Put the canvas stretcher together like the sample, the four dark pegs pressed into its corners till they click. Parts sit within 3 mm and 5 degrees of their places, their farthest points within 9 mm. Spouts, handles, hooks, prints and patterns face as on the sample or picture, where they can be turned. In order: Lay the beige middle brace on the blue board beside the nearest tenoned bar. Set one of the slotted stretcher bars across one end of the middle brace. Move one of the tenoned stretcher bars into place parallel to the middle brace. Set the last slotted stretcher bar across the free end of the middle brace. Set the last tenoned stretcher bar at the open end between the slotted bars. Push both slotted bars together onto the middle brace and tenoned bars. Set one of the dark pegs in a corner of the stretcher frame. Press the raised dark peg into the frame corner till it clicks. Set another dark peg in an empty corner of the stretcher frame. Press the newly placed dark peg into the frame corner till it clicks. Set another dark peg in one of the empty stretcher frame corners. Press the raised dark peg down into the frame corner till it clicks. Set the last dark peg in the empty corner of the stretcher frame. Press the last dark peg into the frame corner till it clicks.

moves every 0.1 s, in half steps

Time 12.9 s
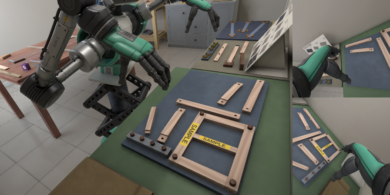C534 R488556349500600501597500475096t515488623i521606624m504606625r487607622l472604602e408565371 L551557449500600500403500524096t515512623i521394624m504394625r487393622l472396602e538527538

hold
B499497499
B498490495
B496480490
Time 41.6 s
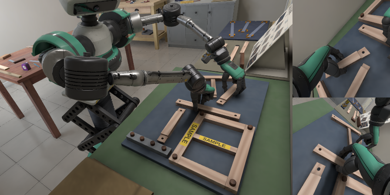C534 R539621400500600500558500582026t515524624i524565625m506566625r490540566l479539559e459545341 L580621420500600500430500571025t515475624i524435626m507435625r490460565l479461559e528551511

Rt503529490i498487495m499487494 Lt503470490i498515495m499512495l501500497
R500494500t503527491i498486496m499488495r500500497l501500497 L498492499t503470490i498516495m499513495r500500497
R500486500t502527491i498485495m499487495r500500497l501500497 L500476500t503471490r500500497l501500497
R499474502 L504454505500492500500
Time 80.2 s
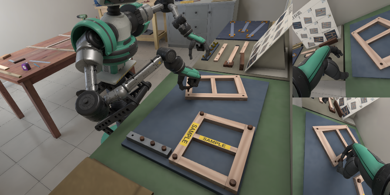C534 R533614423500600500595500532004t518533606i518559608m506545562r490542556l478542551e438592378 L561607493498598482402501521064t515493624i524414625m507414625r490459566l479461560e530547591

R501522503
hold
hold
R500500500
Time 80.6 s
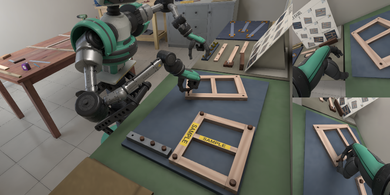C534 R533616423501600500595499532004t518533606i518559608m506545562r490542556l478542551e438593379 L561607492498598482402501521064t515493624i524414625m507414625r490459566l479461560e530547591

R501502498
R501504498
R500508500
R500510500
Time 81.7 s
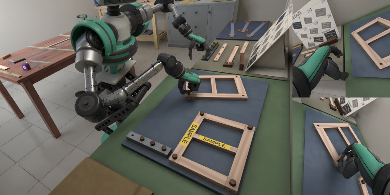C534 R534618423501600500595499532004t518533606i518559608m506545562r490542556l478542551e437594379 L561607492498598482402501521064t515493624i524414625m507414625r490459566l479461560e530547591

hold
R500502500t501511495i503486492m500499502r500501501l501499501
R500506500t502519489i504480486
R499510502t502522487i505478484m500500501
R499514502t503523486i506477483r500500499
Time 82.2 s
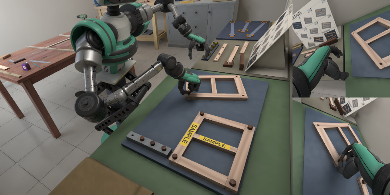C534 R534619423501600500595499532003t517533606i519559608m506545564r490543557l479541551e437594379 L561607492498598482402502521064t515493624i524414625m507414625r490459566l479461560e530547591

R499516502i505477483m500501499l500501500
R498518499
hold
hold
R500506500t502517491i504481488
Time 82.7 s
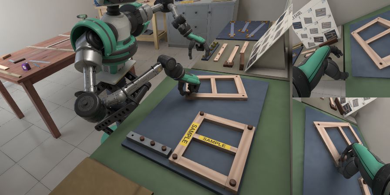C534 R534620423501600500595499532004t517533606i518559608m506545563r490543556l478542551e436594379 L561607493498598482402502521064t515493624i524414625m507414625r490459566l479461560e530547591

R500500500t501506498i502493497
Rt500499500i500501500
R500498500t500498500
R500486500t500497500i499502500
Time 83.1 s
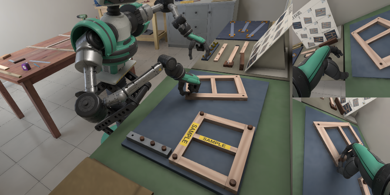C534 R534620423501600500595499532005t518533606i519559608m506545563r490543556l478542551e437594379 L561607492498598482402501521064t515493624i524414625m507414625r490459566l479461560e530547591

R498476499t500497501i499503500
R481478493t499494501i499507500m500499502r500499502l500499501
R464488486t499497500m500499505r500497503
R469498489t500498499i500504499m500498507r500498506l500499503
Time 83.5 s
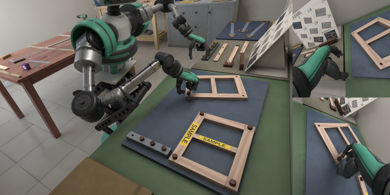C534 R530617422501600500595499532013t517527607i517566609m506544565r490541558l478541552e433591377 L561607492498598482402501521064t515493624i524414625m507414625r490459566l479461560e530547591

R487504495i500501499m500499507r500499504l501498506
R498510499m500500506r500500503
R500514500r500500502l500500503
R500516500r500500502l500500502
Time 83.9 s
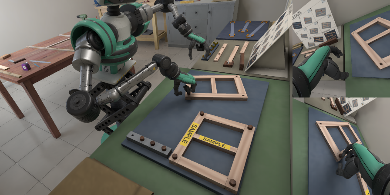C534 R529618421501600500595499532013t517527606i517566607m506544573r490540562l479539558e431590377 L561607492498598482402501521064t515493624i524414625m507414625r490459566l479461560e530547591

R498516499m500500501r500500502
R497520498r500500502
R497524498i499502503r500500502l500500501
R498528496
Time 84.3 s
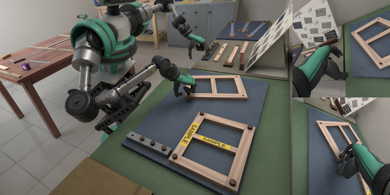C534 R529619421503600501595497532013t517527606i518565605m506544574r490540565l478539559e430591377 L561607493498598482402502521064t515493624i524414625m507414625r490459566l479461560e530547591

R496530495i499503505
R496530495
Ri499504505
Ri499504506
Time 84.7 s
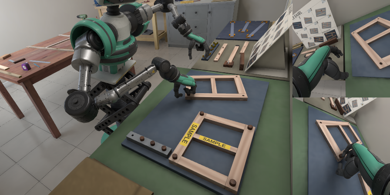C534 R529620421503600501595496532013t517527606i518565605m506544574r490540565l478540559e429591377 L561607493498598482402502521064t515493624i524414625m507414625r490459566l479461560e530547591

hold
R495520497t500499500i498505507
R497506498i498506507
R496486495i498506507
R491458483i498506506
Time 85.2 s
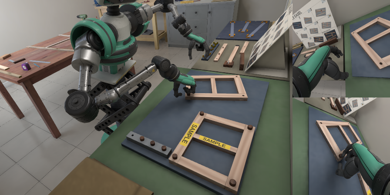C534 R528619421502600501595498532015t517526606i517568610m506544574r490540565l478540559e430590377 L561607493498598482402501521064t515493624i524414625m507414625r490459566l479461560e530547591

R480436467i499505503
R455446443i501498497
R437474426i501496495
R441492430
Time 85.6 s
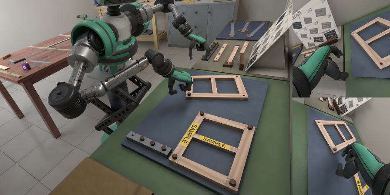C534 R520610410501600500595499532016t517526606i517569610m506544574r490540566l478540559e419576372 L561607492498598482402501521064t515493624i524414625m507414625r490459566l479461560e530547591

R456498449500498500500
R465500461e467304504
R467498462499498502500e482324519
R452496439e470372536
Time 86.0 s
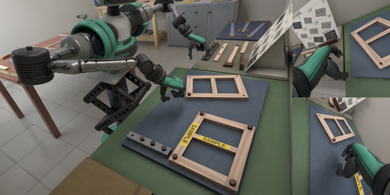C534 R512610400501600500594499533015t517526606i517568608m506544574r490540566l478540559e410541373 L561607492498598482402501521064t515493624i524414625m507414625r490459566l479461560e530547591

R434498419500502500500
R424498404
R421500405
R423500410
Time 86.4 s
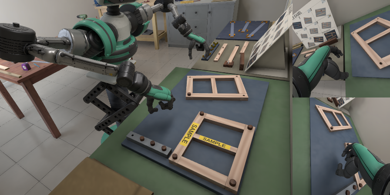C534 R500609385502600500595499532015t517526606i517568608m506544574r490540566l478540559e399529381 L561607492498598482402501521064t515493624i524414625m507414625r490459566l479461560e530547591

R424502413
R426510417
R432522423
R454534445
